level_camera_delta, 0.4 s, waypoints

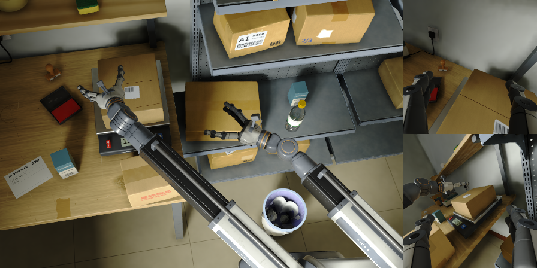R 88 1274 671, -88 7 46, 46 33 83, 126, tips 0 -75 146, 12 74 147, -12 74 147. L -305 1257 809, -42 36 83, 85 -16 50, 126, tips 0 75 145, 12 -74 147, -12 -74 147. Camera 1680, 2 90 44, 100 -2 0

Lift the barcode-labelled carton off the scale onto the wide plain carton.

R500501500t500500500i500500500m500500500 L500509502499501501500
